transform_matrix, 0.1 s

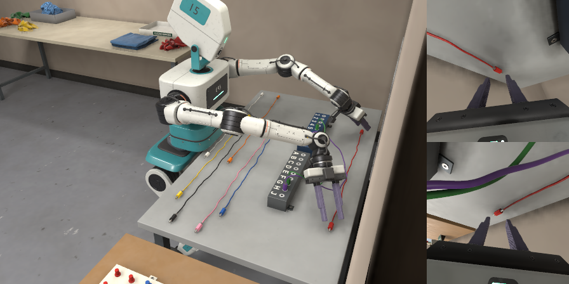R 729 -338 45, 40 -58 -71, 82 57 0, 45. L 728 346 47, 41 58 -71, -82 57 -1, 46. Base. Camera 817 -1352 923, -39 76 -52, 89 45 -2
right matrix: -0.404 0.822 0.401 0.729 0.581 0.570 -0.581 -0.338 -0.706 -0.001 -0.708 0.045; gripper: 0.045
left matrix: -0.401 -0.821 0.406 0.728 -0.583 0.571 0.578 0.346 -0.706 -0.005 -0.708 0.047; gripper: 0.046
base: 0.000 0.000 0.000

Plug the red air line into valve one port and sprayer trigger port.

right matrix: -0.404 0.822 0.402 0.730 0.581 0.570 -0.581 -0.338 -0.706 -0.001 -0.708 0.039; gripper: 0.037
left matrix: -0.401 -0.821 0.406 0.729 -0.583 0.571 0.578 0.347 -0.706 -0.005 -0.708 0.041; gripper: 0.038
